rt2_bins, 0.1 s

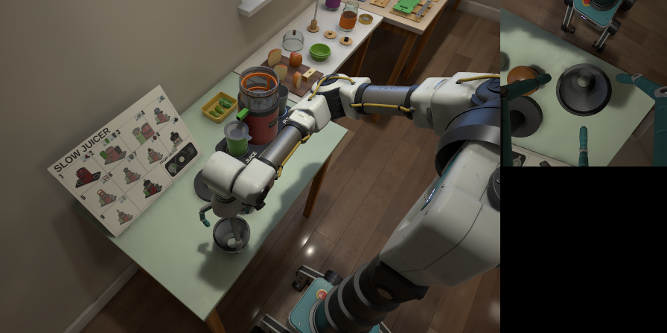R 399 112 118, 0 0 -100, 0 100 0, 125, tips 0 -69 199, 59 35 199, -60 34 200. Base. Camera 105 367 990, 37 -43 -82, -76 -65 0

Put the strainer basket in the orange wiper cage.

0 127 128 123 128 128 128 73 128 128 128 128 128 128 128 128 128 128 128 128
